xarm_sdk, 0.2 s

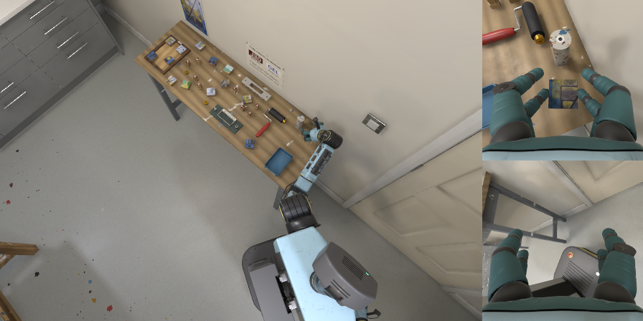R 301 -174 692, 33 78 -54, 36 -63 -69, 112, tips 19 -66 131, 19 66 131, -19 66 131, -19 -66 131. L 349 626 920, -8 62 -78, 99 14 0, 54, tips 19 35 131, 19 -35 131, -19 -28 131, -19 31 132. Base. Camera -111 115 2324, 5 32 -95, 95 -31 -5
right.set_servo_cartesian([300.7, -174.3, 691.6, -128.0, -29.2, -2.3])
right.set_gripper_position(850)
right.move_thumb(18.6, -65.9, 131.1)
right.move_index(18.6, 65.8, 131.2)
right.move_middle(-18.6, 65.8, 131.2)
right.move_ring(-18.6, -65.8, 131.2)
left.set_servo_cartesian([349.4, 626.4, 919.9, 179.6, -38.6, 98.1])
left.set_gripper_position(414)
left.move_thumb(18.6, 35.3, 131.0)
left.move_index(18.6, -35.3, 131.2)
left.move_middle(-18.6, -28.5, 131.3)
left.move_ring(-18.6, 30.7, 131.9)
base.move(0.0, 0.0, 0.0)

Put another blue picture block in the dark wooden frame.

right.set_servo_cartesian([300.8, -174.4, 691.6, -128.0, -29.2, -2.3])
right.move_thumb(18.6, -65.8, 131.2)
right.move_index(18.6, 65.7, 131.2)
right.move_middle(-18.6, 65.7, 131.2)
right.move_ring(-18.6, -65.7, 131.2)
left.set_servo_cartesian([313.8, 645.2, 926.8, 179.7, -38.8, 85.8])
left.move_thumb(18.6, 35.5, 131.1)
left.move_index(18.6, -35.1, 131.3)
left.move_middle(-18.6, -14.3, 128.3)
left.move_ring(-18.6, 16.3, 128.9)
base.move(0.0, -0.1, 0.0)
